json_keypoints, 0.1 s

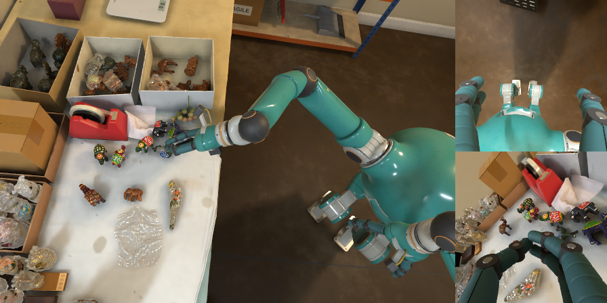R 667 -580 127, 62 -54 -57, -78 -34 -53, 0, tips 0 -6 145, 12 4 146, -12 4 147. L 436 -56 131, 0 0 -100, 0 -100 0, 126, tips 0 75 145, 12 -74 147, -12 -74 147. Camera 830 -296 825, -35 -24 -91, -75 65 12
{"right": {"points": [593.0, -515.3, 195.3, 675.1, -577.0, 132.6, 659.6, -583.8, 122.0], "thumb": [0.0, -6.3, 145.3], "index": [11.5, 3.8, 146.4], "middle": [-11.5, 3.8, 147.0]}, "left": {"points": [435.7, -55.8, 250.7, 435.8, -129.1, 130.8, 435.8, 17.0, 130.6], "thumb": [0.0, 75.1, 145.4], "index": [11.5, -74.0, 146.6], "middle": [-11.5, -74.0, 146.6]}}

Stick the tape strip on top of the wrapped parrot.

{"right": {"points": [593.1, -471.3, 196.3, 673.6, -527.0, 126.2, 657.7, -533.8, 116.0], "thumb": [0.0, -3.5, 144.3], "index": [11.5, 2.7, 145.4], "middle": [-11.5, 1.3, 145.3]}, "left": {"points": [435.8, -55.9, 250.6, 435.9, -129.2, 130.8, 435.8, 16.9, 130.5]}}
